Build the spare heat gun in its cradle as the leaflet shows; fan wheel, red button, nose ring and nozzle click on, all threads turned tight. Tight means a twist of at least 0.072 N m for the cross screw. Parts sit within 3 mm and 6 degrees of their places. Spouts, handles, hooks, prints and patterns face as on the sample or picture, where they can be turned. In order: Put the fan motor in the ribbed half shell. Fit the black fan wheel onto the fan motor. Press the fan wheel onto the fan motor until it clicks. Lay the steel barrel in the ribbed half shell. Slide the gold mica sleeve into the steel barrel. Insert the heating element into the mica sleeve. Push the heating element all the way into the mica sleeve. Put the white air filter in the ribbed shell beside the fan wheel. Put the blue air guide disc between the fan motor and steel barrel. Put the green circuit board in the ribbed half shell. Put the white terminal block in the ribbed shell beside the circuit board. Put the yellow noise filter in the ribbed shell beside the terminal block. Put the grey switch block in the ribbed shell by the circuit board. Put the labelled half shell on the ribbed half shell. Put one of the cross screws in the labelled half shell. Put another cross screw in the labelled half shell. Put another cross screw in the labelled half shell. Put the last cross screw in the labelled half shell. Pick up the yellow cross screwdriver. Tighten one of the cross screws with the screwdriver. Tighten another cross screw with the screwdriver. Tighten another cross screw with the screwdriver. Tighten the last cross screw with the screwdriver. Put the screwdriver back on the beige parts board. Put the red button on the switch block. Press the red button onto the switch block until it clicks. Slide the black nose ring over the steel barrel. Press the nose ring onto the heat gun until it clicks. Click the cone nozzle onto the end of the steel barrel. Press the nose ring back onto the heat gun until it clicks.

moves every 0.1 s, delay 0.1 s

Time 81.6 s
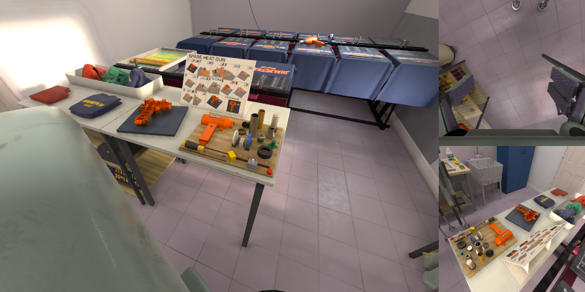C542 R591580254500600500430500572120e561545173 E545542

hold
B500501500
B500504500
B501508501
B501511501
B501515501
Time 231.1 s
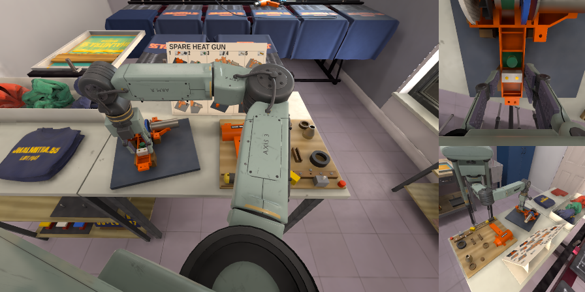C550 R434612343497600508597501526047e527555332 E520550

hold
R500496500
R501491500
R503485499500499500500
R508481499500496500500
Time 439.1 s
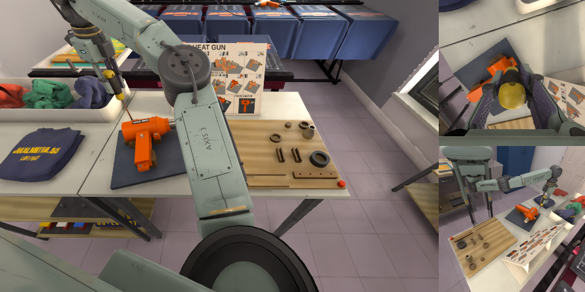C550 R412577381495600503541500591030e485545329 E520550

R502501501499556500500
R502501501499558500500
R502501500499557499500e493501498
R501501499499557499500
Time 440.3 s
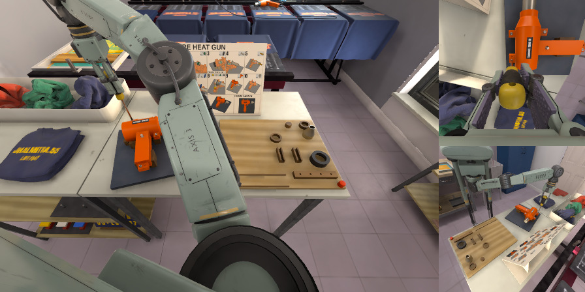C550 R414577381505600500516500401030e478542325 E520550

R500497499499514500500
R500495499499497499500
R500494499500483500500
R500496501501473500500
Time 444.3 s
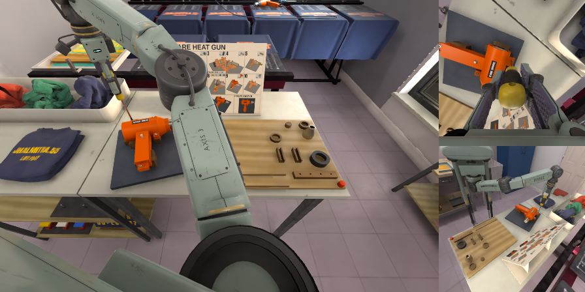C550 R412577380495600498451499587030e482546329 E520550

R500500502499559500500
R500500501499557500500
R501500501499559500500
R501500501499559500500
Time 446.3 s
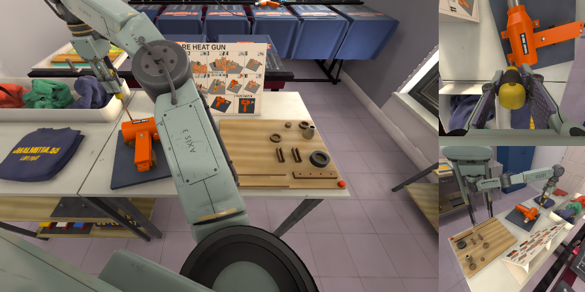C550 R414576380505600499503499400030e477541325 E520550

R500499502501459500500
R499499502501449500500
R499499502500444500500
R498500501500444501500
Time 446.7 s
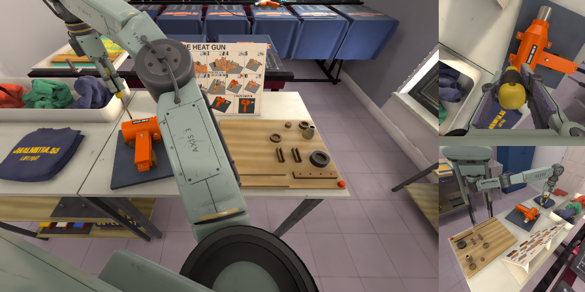C550 R414575381504600503564499423030e478541325 E520550

R498500501500443501500
R499500501500443500500
R498500500500443500500
R498500500500442500500
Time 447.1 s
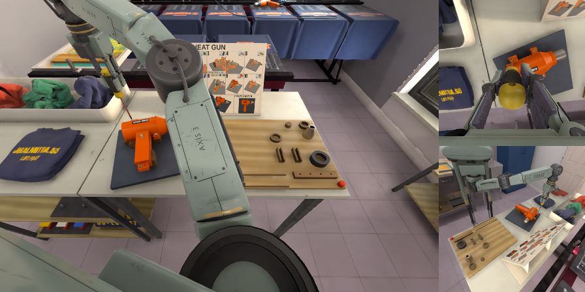C550 R413575381500600505600500498030e482541326 E520550

R498500499500443500500
R498500499499442500500
R499500499499443500500
R499499498500443501500
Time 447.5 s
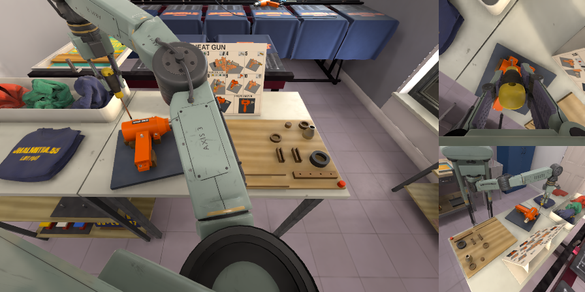C550 R412576381496600503566500575030e483543327 E520550

R499499498500443501500
R499500498500442500500
R500501498500443500500
R501500498500443500500
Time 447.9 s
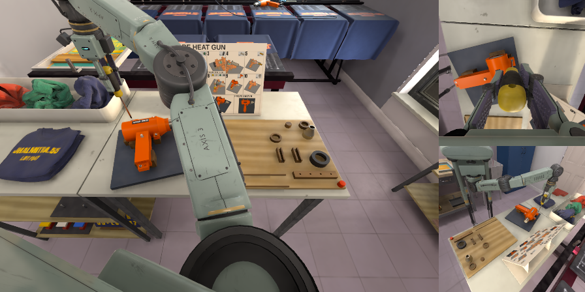C550 R412575380494600500497500600030e483545328 E520550

R501499498500443500500
R501499498500443500500
R502500498500442500500
R503500499500445500500
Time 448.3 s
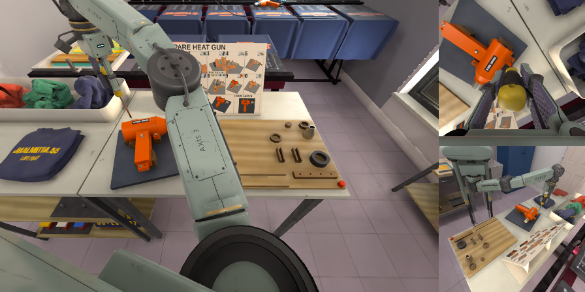C550 R413575379497600495416500554030e480546327 E520550

R502501500500454500500
R501502500500468500500
R500503500500482500500
R500503500
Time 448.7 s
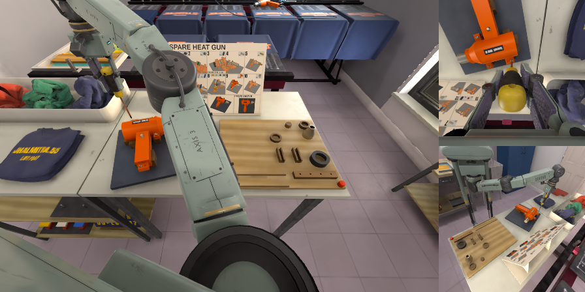C550 R413576379500600494400500496030e477546327 E520550

R500503500
R500503500500500500500
R500502500
R500501500
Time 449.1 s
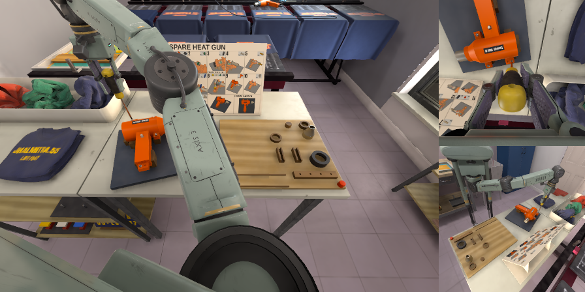C550 R413578379500600494400500494030e478547327 E520550

hold
hold
R500496500499500500500
R500493500497500500500
R499493499
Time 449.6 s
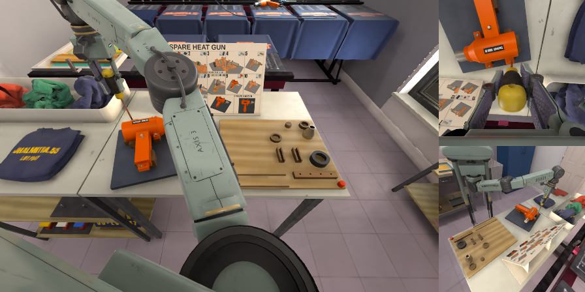C550 R413577379500600493400499494030e477547327 E520550

R500496500
hold
R501500501
R500502500
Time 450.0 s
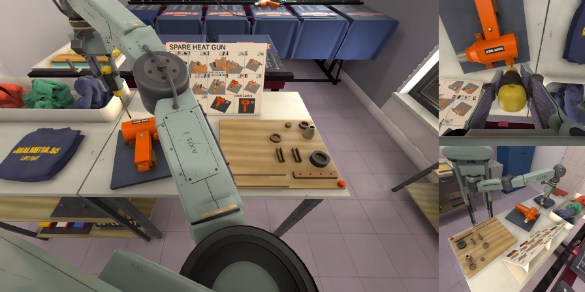C550 R413575379500600492400499494030e474546325 E520550

R500503500
R500503500
R500503500
R500504500
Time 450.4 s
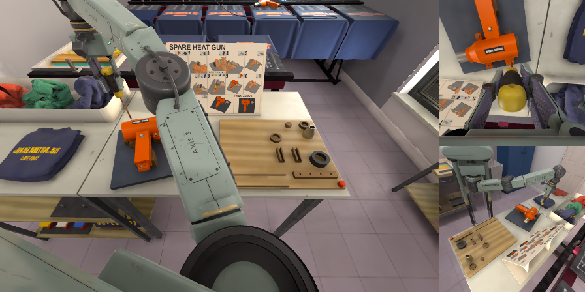C550 R413576379500600492400499494030e475547326 E520550

R500503500
hold
R500500500
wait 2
R500501500
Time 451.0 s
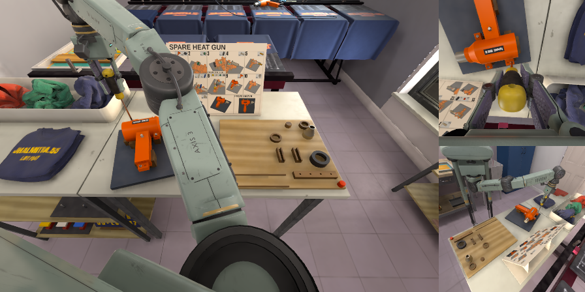C550 R413578379500600491400499494030e476547327 E520550

R500502500
hold
hold
R500496500
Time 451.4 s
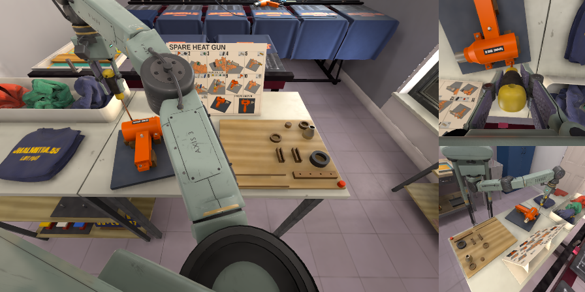C550 R413578380500600492400499494030e476547327 E520550

R499492500
R499492500
R499495500
R501498501
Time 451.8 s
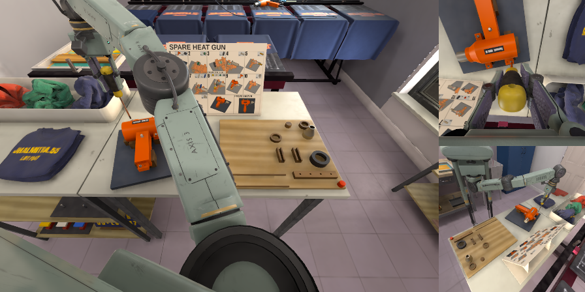C550 R413575380500600492400499494030e474546326 E520550

R501500501
R501501501
R500503500
R500504500
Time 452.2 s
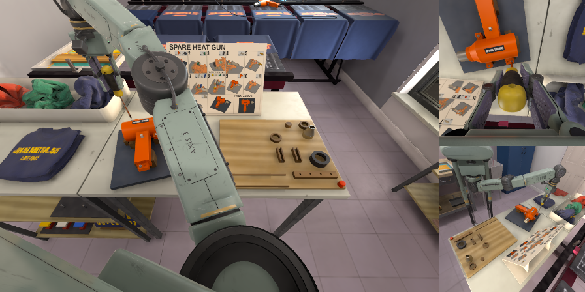C550 R413576380500600492400499494030e473546325 E520550

R500504500
R500503500
R500503500
hold
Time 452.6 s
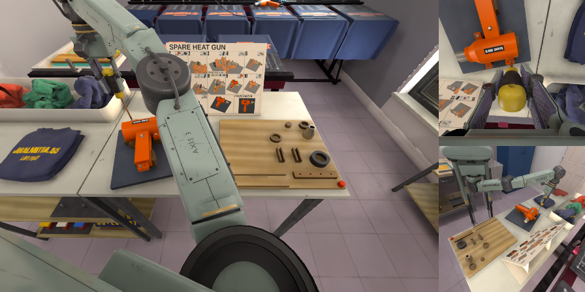C550 R413577380500600491400499494030e475547326 E520550

hold
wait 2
R500496498
R499493498
R499493498
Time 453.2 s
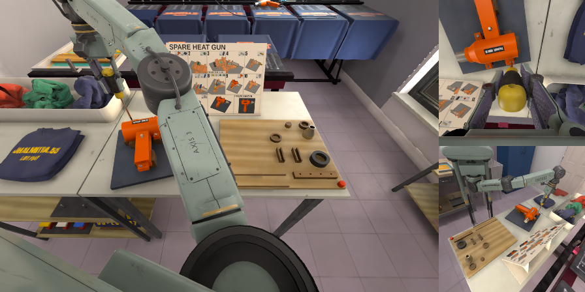C550 R413577380500600491400499494030e475547326 E520550

R500497499
R501499501
R502500501
R501501500
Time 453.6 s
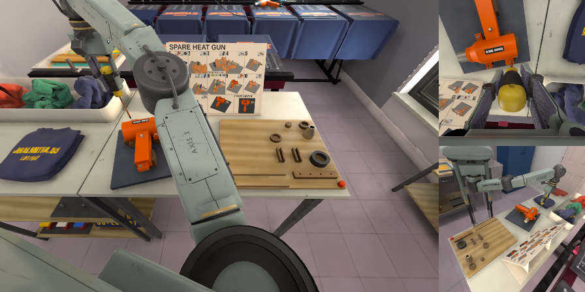C550 R413575379500600491400499494030e474546325 E520550

R500502500
R500503501
R500504500
R500504500
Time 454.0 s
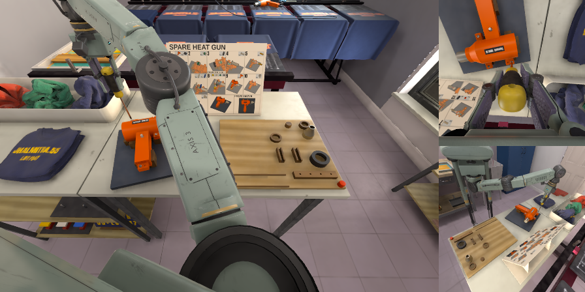C550 R413576380500600492400499494030e475546326 E520550

R500503500
hold
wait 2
R500501500
R500502500
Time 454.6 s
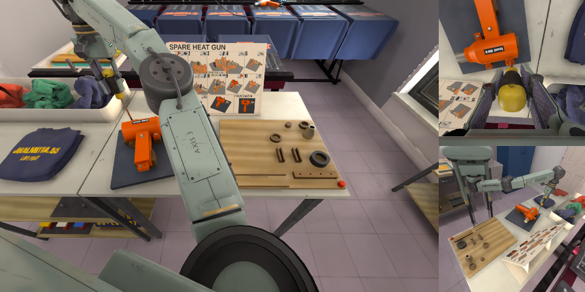C550 R413578379500600491400499494030e476547327 E520550

hold
hold
R500496500
R499492500
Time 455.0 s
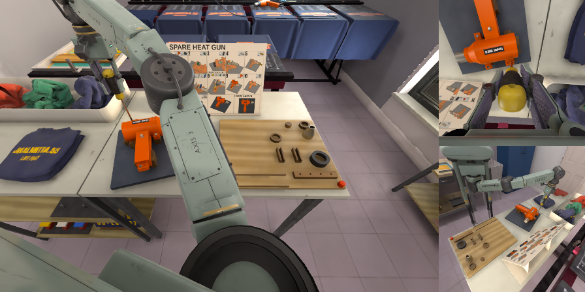C550 R413578379500600492400499494030e476547327 E520550

R499492500
R499495500
R501499501
R501500501
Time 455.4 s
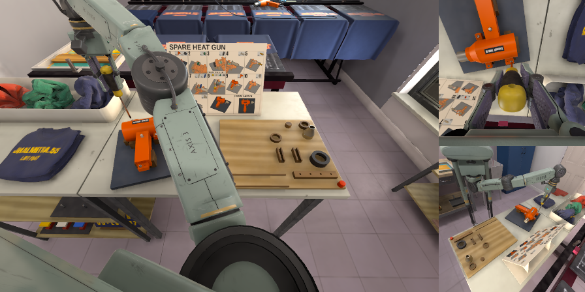C550 R413575380500600492400499494030e473546325 E520550

R501501501
R500502500
R500504500
R500504500
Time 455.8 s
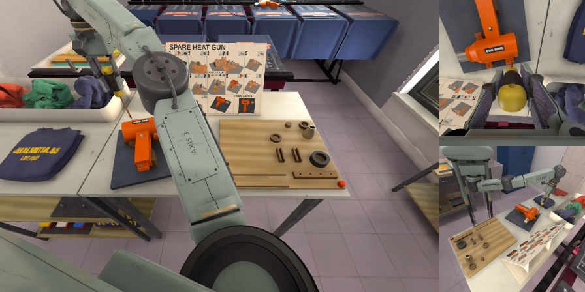C550 R413576380500600492400499494030e474546325 E520550

R500504500
R500503500
hold
hold
